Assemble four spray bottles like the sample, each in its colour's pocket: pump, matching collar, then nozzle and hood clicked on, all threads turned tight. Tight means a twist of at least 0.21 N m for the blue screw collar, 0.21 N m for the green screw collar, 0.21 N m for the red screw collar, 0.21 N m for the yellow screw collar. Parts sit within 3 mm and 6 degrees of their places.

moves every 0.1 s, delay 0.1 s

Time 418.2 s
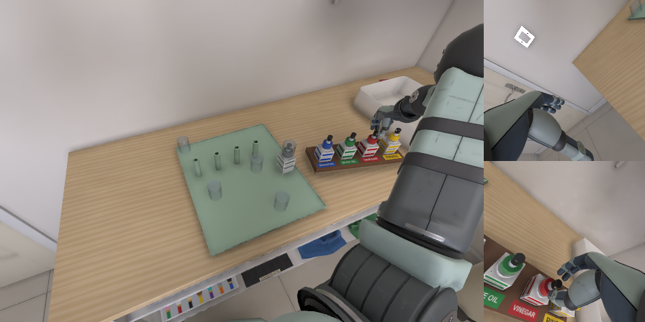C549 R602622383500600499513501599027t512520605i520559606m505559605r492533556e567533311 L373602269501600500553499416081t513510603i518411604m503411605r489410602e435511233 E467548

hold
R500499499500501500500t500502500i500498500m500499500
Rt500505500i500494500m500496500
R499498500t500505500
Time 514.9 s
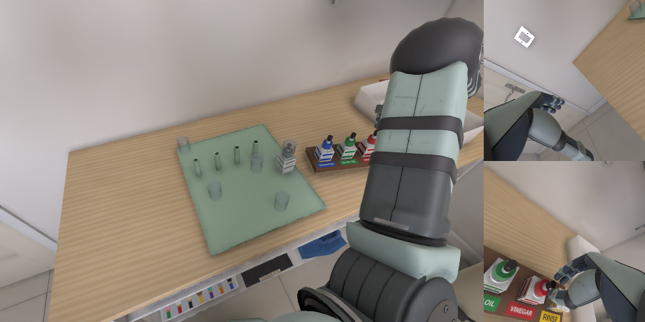C549 R603618382500600500522500598014t513522605i520547606m505550606r492533556e556535317 L373602269501600500554499416081t513510603i518411604m503411605r489410602e435511233 E467548

Rt500506500m500494500
Rt499506500m500494500
Rt499506500
Rt500506500
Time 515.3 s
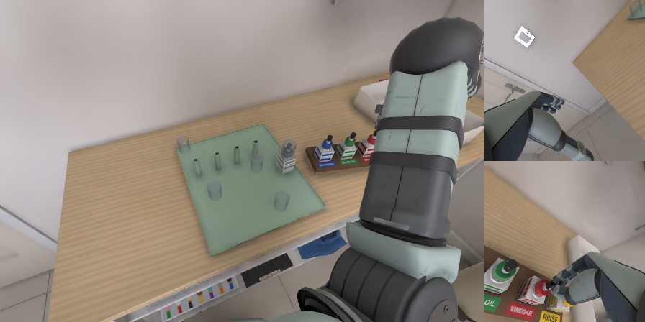C549 R603618382500600500522500598001t513529605i520541605m505543606r492533556e556535317 L373602269501600500554499416081t513510603i518411604m503411605r489410602e435511233 E467548

R500501499t500506499
R500502499t500505499i500501500
R500502499t501512496i499496498m500495497r500501499
Rt503524489i497489495m499489493r500500497
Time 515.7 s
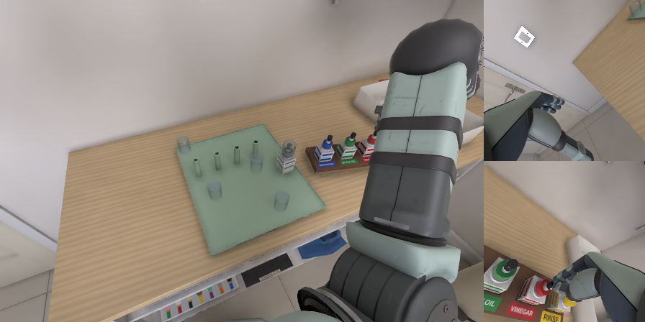C549 R603619382500600500522500598000t512533605i520540605m505542606r492533556e556535318 L373602269501600500554499416081t513510603i518411604m503411605r489410602e435511233 E467548

Rt502515494i498494498m499493496
Rt501504498i499501500m500499499r500500497
Rt501501500i499503501r500500498
Rt501502499i500502500m500500499r500500498
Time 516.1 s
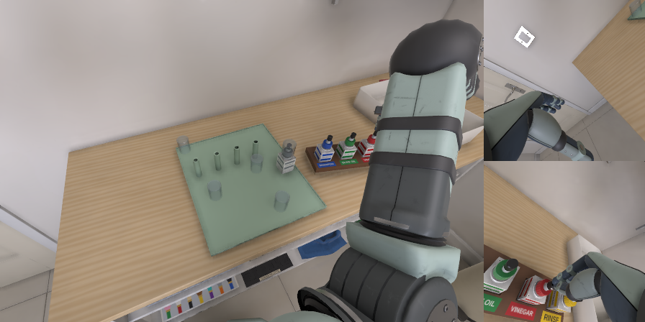C549 R603619382500600500522500598000t512534604i519539604m505541605r492534552e556535318 L373602269501600500553499416081t513510603i518411604m503411605r489410602e435511233 E467548

Ri501501500m499500500r500501498
Ri501501500
R499499498t501503499m500499500
hold
hold
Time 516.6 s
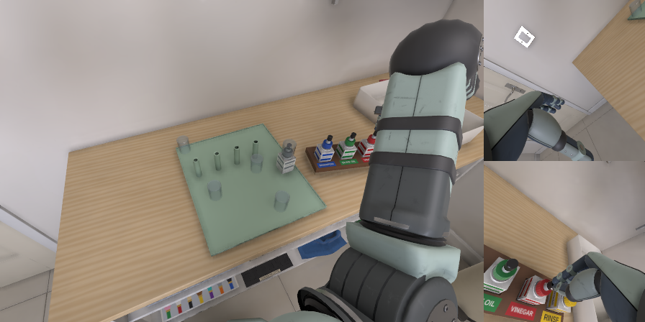C549 R603619382500600500522500598000t512534604i520539604m505541605r492535550e556535318 L373602269501600500554499416081t513510603i518411604m503411605r489410602e435511233 E467548

hold
hold
Rm500498499r500500501
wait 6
R500499499505500499500
R499500499510500498500
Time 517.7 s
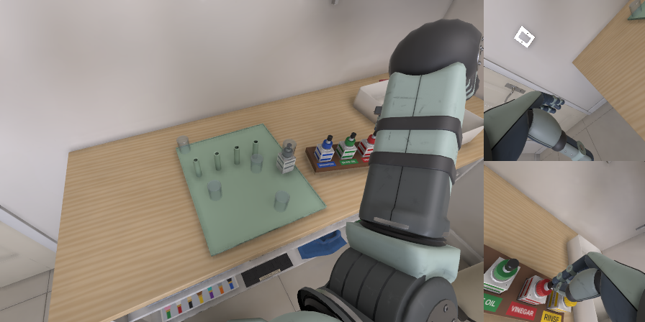C549 R603619382500600501522499598000t512534604i520539604m505541605r492535551e556535318 L373602269501600500554499416081t513510603i518411604m503411605r489410602e435511233 E467548

R499502498508500498500
R500503498
R500502499
Rt501506498i500497499m500496499
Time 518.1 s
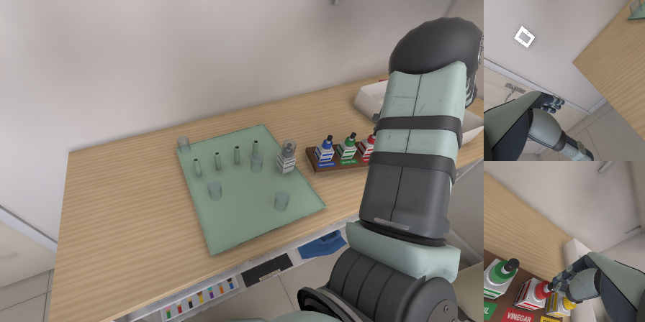C549 R603620383502599510522490597000t512534604i520539604m505541605r492535551e556535318 L373602269501600500554499416081t513510603i518411604m503411605r489410602e435511233 E467548

Rr500500501
hold
R500502499t501507498i499498499
R500504498r500499501
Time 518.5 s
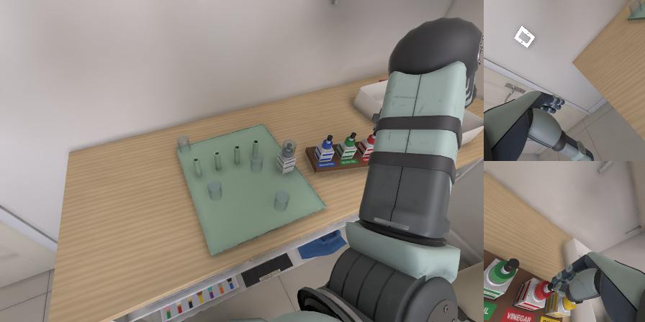C549 R603620383503599510522490597000t512534604i521538604m505539605r492535552e556535318 L373602269501600500554499416081t513510603i518411604m503411605r489410602e435511233 E467548

R500507498i498497499
hold
hold
hold
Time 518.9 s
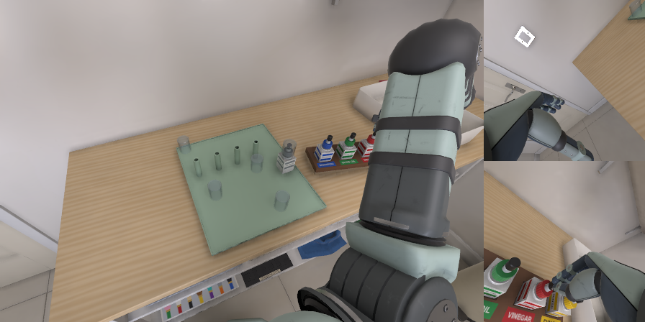C549 R603620383503599510522490597000t512534604i520539604m505538604r492534553e556535319 L373602269501600500554499416081t513510603i518411604m503411605r489410602e435511234 E467548

Rt501508497m500498499
Rt501510497i498496498
R501506500t501511496m499497499
R502507501t501512496i498495498
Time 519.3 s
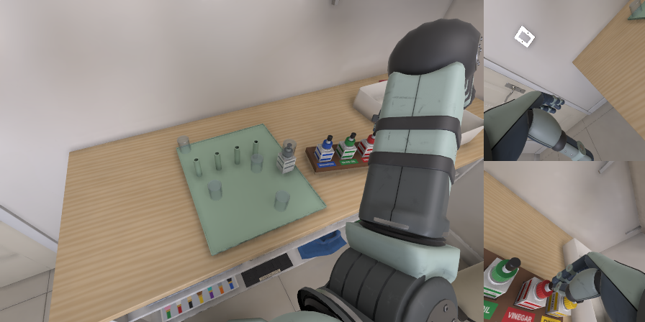C549 R603620383503599510522490597000t512534604i520539605m506538604r492534553e556535319 L373602269501600500554499416081t513510603i518411604m503411605r489410602e435511234 E467548

Rt502513495i497494497m499496498
Rt502514495i497493497m500496498
Rt502515495m500495498r500501499
Rt502516494
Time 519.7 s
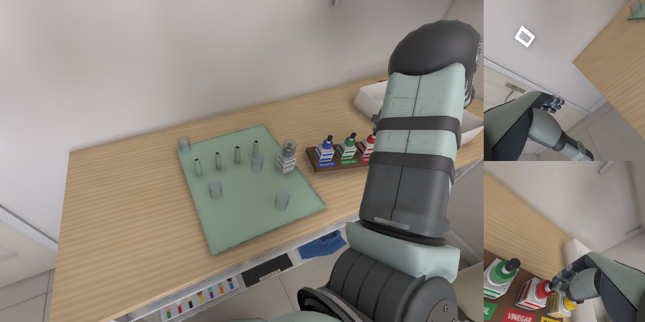C549 R603620384503599510522490597000t512534604i520540605m505538604r492534553e557535319 L373602269501600500554499416081t513510603i518411604m503411605r489410602e435511234 E467548

Rt502517493i496491496m499494497
hold
R501504499t502519491i496490495m499494496
R501502499t504520491i498488495
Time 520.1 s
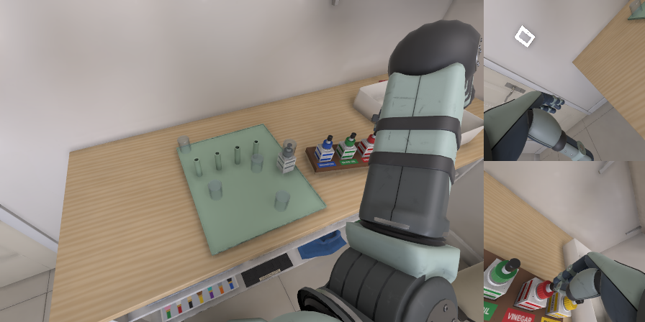C549 R603620384503599510522490597000t511535604i518540605m503536603r492535552e557535319 L373602269501600500554499416081t513510603i518411604m503411605r489410602e435511234 E467548

R501499499m501494497r500500499
R501497499t503518491m500493496
R500496499t503519491i496489495m499492495
hold
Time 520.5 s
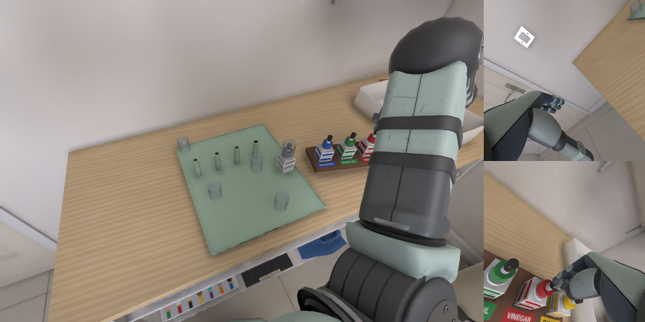C549 R603619383502600509522490597000t512538603i519539605m504537604r492535551e556534317 L373602269501600500553499416081t513510603i518411604m503411605r489410602e435511233 E467548

Rt503520490i497491495m500494495r500500499
Rt502516492i498491496m499495496
Rt502517491
Rt502516492i497494497
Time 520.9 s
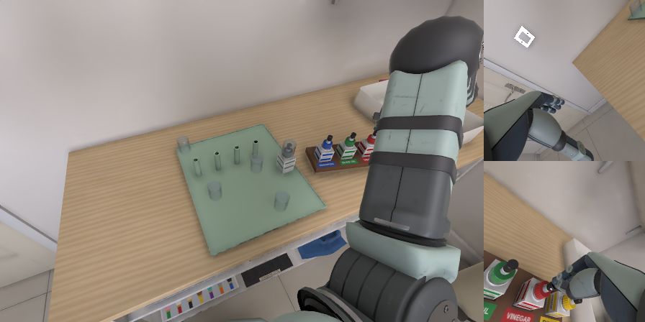C549 R603619383502600509522490597000t513538603i520538604m505537603r492535550e556534317 L373602269501600500554499416081t513510603i518411604m503411605r489410602e435511233 E467548

Rt501515493i497494497m499495497r500500501
hold
Ri496494497
Rt499508496i497497499m498498499r500500498
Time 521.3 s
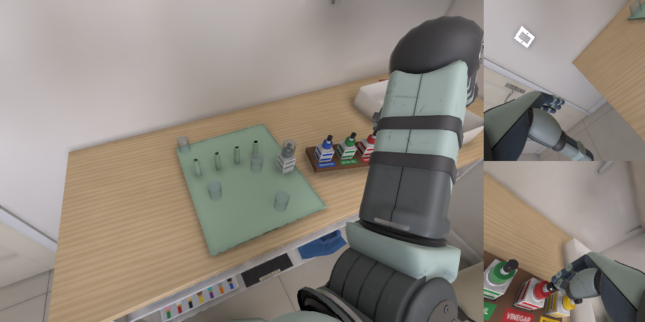C549 R603619383502600509522490597000t514539603i522539604m506538603r492535551e556534317 L373602269501600500554499416081t513510603i518411604m503411605r489410602e435511233 E467548

Rt498503498i498499500m499501500
Rt497491501i499508502m498510502
Ri499512503m499511502
Rt499493502i498512503
